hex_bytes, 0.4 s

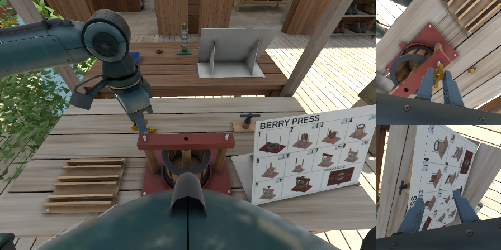R 460 237 229, 0 94 35, 57 28 -77, 52. L -123 299 265, 0 100 0, -58 0 81, 18. Base. Head 0 49. Camera 580, 0 75 66, 100 0 0

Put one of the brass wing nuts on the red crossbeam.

80080080080080080086B7FC8048EA80A8077F5FFF800800800800800
